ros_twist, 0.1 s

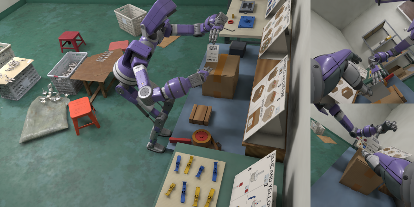R 499 -185 197, 3 34 -94, 9 94 34, 29, tips 55 104 74, 27 142 99, 4 153 102, -18 145 98. L 518 12 366, 0 -72 -69, 0 69 -72, 96, tips 15 6 124, 21 -106 124, 4 -106 125, -12 -107 122. Base. Camera 856 -1526 1326, -35 65 -67, 93 35 -14

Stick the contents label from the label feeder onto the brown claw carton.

right_twist: {linear: {x: 0.000, y: 0.000, z: 0.000}, angular: {x: 0.00, y: 0.00, z: 0.00}}
right_gripper: {position: 0.029}
right_thumb: {thumb_x: 0.000, thumb_y: 0.000, thumb_z: 0.000}
right_index: {index_x: 0.000, index_y: 0.000, index_z: 0.000}
right_middle: {middle_x: 0.000, middle_y: 0.000, middle_z: 0.000}
right_ring: {ring_x: 0.000, ring_y: 0.000, ring_z: 0.000}
left_twist: {linear: {x: -0.007, y: 0.002, z: 0.000}, angular: {x: 0.00, y: 0.00, z: 0.00}}
left_gripper: {position: 0.096}
left_thumb: {thumb_x: 0.000, thumb_y: 0.000, thumb_z: 0.000}
left_index: {index_x: 0.000, index_y: 0.000, index_z: 0.000}
left_middle: {middle_x: 0.000, middle_y: 0.000, middle_z: 0.000}
left_ring: {ring_x: 0.000, ring_y: 0.000, ring_z: 0.000}
cmd_vel: {linear: {x: 0.000, y: 0.000}, angular: {z: 0.00}}
